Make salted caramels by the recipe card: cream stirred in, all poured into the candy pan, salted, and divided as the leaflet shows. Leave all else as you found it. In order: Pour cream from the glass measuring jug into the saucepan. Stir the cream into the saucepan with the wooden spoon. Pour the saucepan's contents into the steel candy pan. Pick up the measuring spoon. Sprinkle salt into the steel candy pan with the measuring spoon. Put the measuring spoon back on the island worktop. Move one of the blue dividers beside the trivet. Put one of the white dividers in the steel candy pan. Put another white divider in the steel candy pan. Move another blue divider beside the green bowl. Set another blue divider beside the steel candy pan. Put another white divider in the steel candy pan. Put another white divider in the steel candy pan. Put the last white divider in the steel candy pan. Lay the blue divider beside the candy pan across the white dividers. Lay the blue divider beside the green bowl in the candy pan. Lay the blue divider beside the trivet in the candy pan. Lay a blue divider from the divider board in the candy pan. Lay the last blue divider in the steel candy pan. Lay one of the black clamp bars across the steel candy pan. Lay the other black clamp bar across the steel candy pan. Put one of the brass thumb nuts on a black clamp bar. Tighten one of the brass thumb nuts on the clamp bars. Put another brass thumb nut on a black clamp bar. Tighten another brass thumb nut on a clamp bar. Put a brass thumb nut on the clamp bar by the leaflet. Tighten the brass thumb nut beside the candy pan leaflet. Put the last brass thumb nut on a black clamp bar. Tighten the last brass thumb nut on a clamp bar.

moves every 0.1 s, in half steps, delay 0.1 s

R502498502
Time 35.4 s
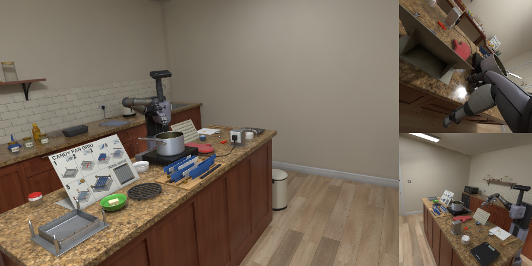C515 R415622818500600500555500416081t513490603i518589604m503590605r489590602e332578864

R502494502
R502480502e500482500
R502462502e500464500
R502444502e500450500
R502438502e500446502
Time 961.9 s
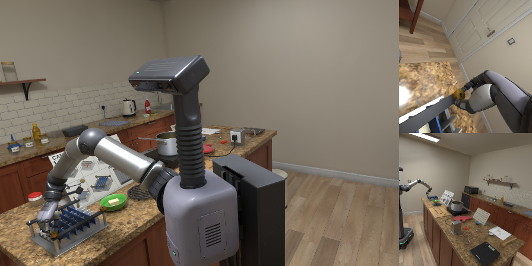C515 R355640468500600500475500403009t511524604i513553605m506538554r492534548e410556461

R500498498500594500500
R500496498500594500500t504520494r500501499
R500496498502594500500e531458471
R500498496502594500500
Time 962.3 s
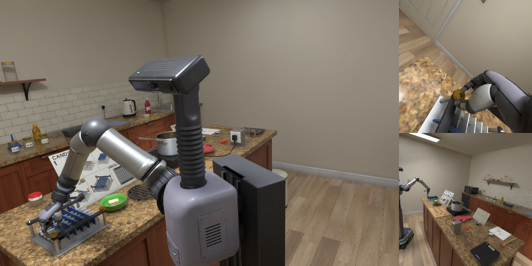C515 R355640468500600500425500434009t511524605i513553605m506538553r492535547e415547456

R500498496502594500500
R500496498500594500500
R500496498500594500500
R500498496500594500500
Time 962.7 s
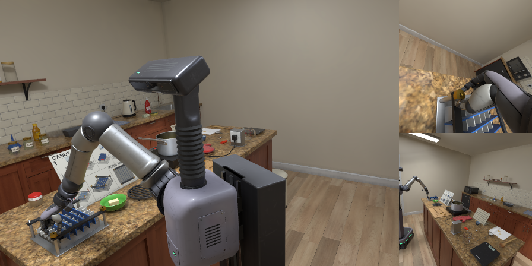C515 R355640468500600500401500488010t511523605i513553605m506538553r492536547e420541450

R500498496502594500500
R500498496502592500500t505520493r500501500
R500498496502592500500
R500496498500592502500
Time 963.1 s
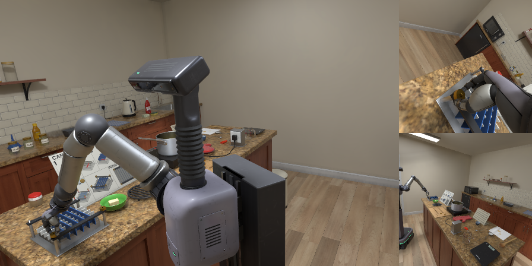C515 R355640468501600500411501545009t511524605i513553605m506538553r492536547e420540437

R498496496500594502500
R498496496502594500500
R498498496502594500500
R498498496500592500500e473532489
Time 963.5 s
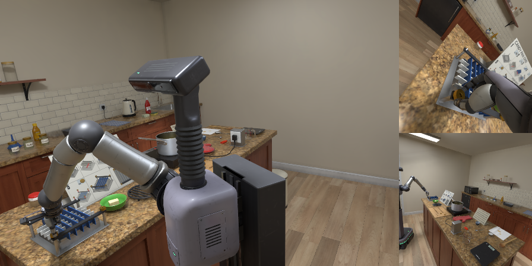C515 R356640468500600500451500587009t512524605i513553605m506538553r492537547e419543430

R498496498500592502500
R498496498500594500500
R498496498502588500500
R498496498500560500500e473532511
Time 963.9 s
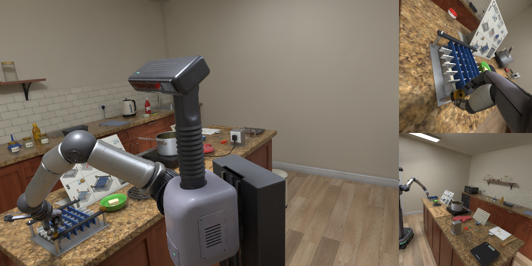C515 R356640468500600500507500600009t512524604i513553605m506538553r492537547e414550428

R498496498500530500500
hold
hold
hold
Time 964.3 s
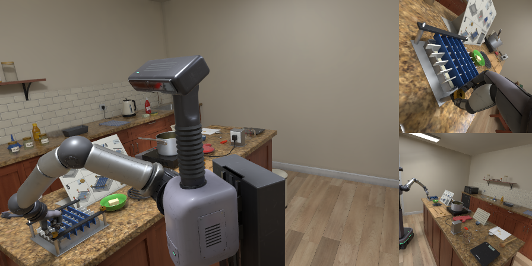C515 R356640468501600500527500596009t512524604i513554605m506538553r492537547e411554429

Rt504515496i502487496
Rt501505499i500495499
Rt500499500i500501500
Rt500498500i500502500
Rt501497500i501502500
Rt500496500i500503500
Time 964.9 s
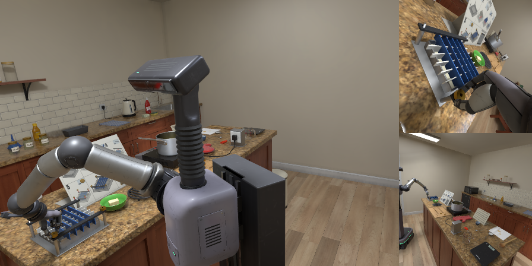C515 R355640468501600500527500596013t512522605i513557606m506538553r492537547e410554429

Rt501493500i500507500m500499504r500499504
Ri500505500m500500505r500497505
Rm500500505r500498506
Rt500499500m500500505r500499504
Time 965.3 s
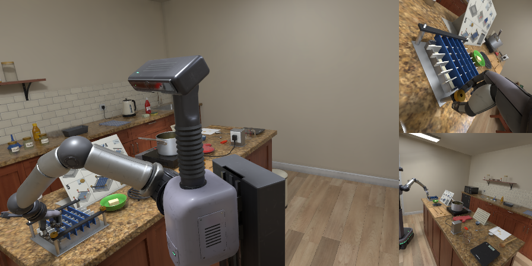C515 R355640468501600500527500596021t512516605i513562606m506537557r492534551e410554429

Rr500500503
Rm500499503r500500502
R502498500500494502500
R502498500500460502500i499501500
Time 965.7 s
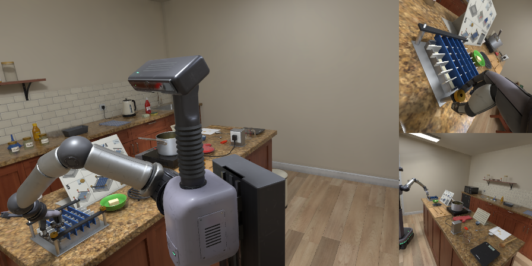C515 R355640468501600500527500596022t513515605i513563606m506537561r492534555e410554429

R500498500502424500500
R502496498502398500500
R502496496500390500500e537452508
R502498498500388500500
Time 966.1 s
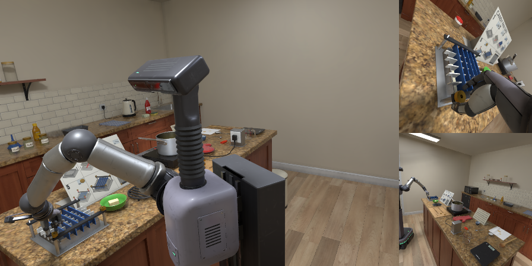C515 R355640468500600501481499598022t512515605i512563606m506536562r492534555e415549428

R502500498500390500500
R502500496500390500500
R502498496498390500500
R502498496498388500500e507484567
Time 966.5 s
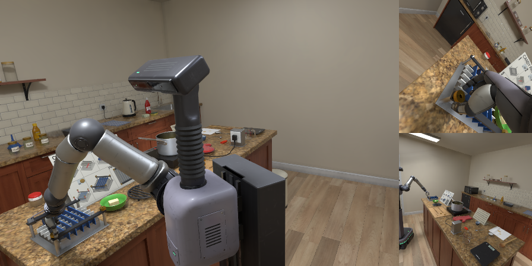C515 R355640468501600501422500563022t512515605i512563606m506536562r492534555e419542431

R502498498498388502500
R500498496498388502500
R500498496498390502500
R502498496500390500500
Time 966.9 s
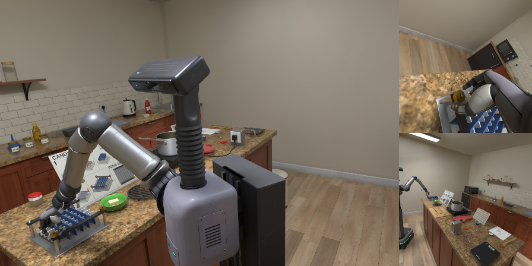C515 R355640468500600500400500498022t512515605i512563606m506536562r492534555e420540445

R504500498500390500500
R504500498500388498500e471540543
R504500498500388498500
R504498500500390498500
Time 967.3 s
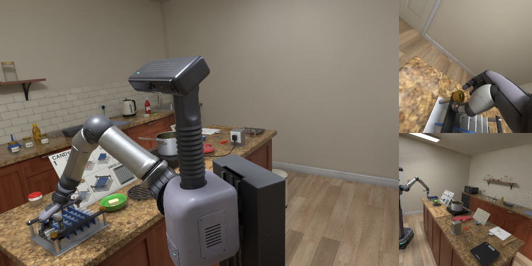C515 R355640468500600500425500434022t512515605i512563606m506536562r492534555e417545456

R504498498500390500500
R504498498500390500500e463564524
R504498498500388500500
R504498500500390500500
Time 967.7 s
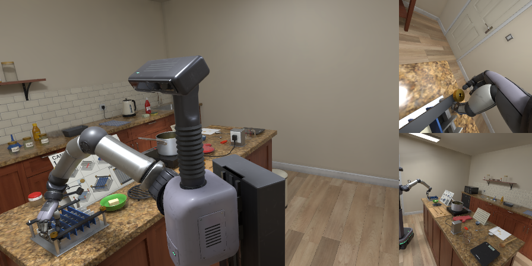C515 R355640468500600501485500401022t512515605i512563606m506536562r492534555e411555461

R502498500500396498500e461574486
R502498498500430498500
R502498496500466498500
hold
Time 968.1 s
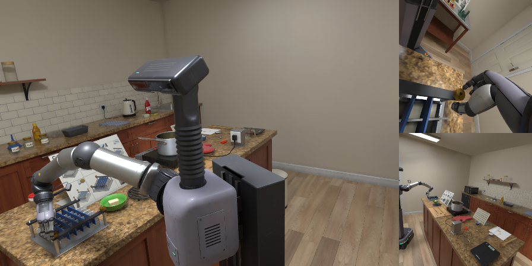C515 R355640468500600501540501408022t512515605i512563606m506536562r492534555e404566460

R504498498
hold
Rt500505500i500494500
Ri500493500
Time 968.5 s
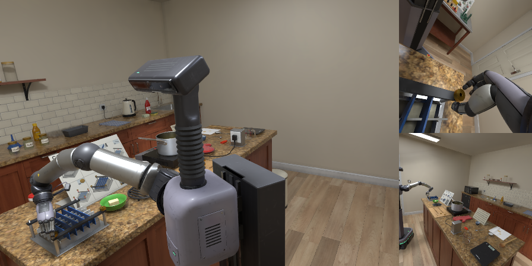C515 R355640468500600501541500409022t512516605i512563606m506536562r492534555e404567460

Rt500505500i500493500
Rt500505500i501493500
Rt500504500i501493500
Rt500504500i500498499
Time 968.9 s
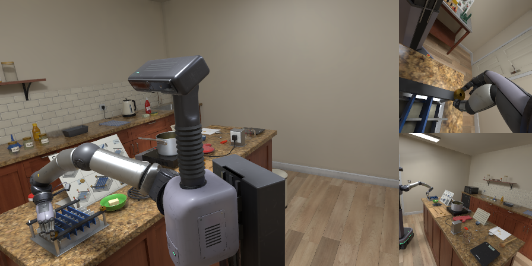C515 R355640468501600501541500409012t513522605i513556606m506536562r492534555e404567460

Rt500503499i500493498
Rt501510497i502487496m500500499r500500499
Rt501516495i503480494m500500497r500500497
Rt502518494i504479492
Rm500500497
Rm500500497r500500498
